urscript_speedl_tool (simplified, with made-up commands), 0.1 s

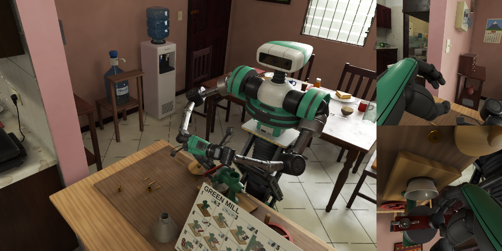R 148 889 1061, 59 -6 -81, 44 86 26, 13, tips -1 37 119, 26 60 124, 7 69 126, -9 41 59, -21 40 54. L 28 705 1017, -38 52 77, 85 52 7, 30, tips 15 -24 125, 23 -69 126, 6 -70 126, -10 -40 66, -21 -39 60. Base. Camera 1026, 2 52 85, 100 -4 0

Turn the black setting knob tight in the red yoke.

right: speedl(in_tool([0.000, 0.000, 0.000, 0.00, 0.02, -0.73]), a=5)
right: rq_move(191)
right: set_thumb([0.004, -0.022, 0.002])
right: set_index([0.000, 0.013, 0.002])
right: set_middle([0.002, 0.010, 0.003])
right: set_ring([0.000, 0.000, 0.000])
right: set_little([0.000, 0.000, 0.000])
left: speedl(in_tool([0.000, 0.000, 0.000, 0.00, 0.00, 0.00]), a=5)
left: rq_move(175)
left: set_thumb([0.000, 0.000, 0.000])
left: set_index([0.000, 0.000, 0.000])
left: set_middle([0.000, 0.000, 0.000])
left: set_ring([0.000, 0.000, 0.000])
left: set_little([0.000, 0.000, 0.000])
set_base([0.000, 0.000, 0.00])
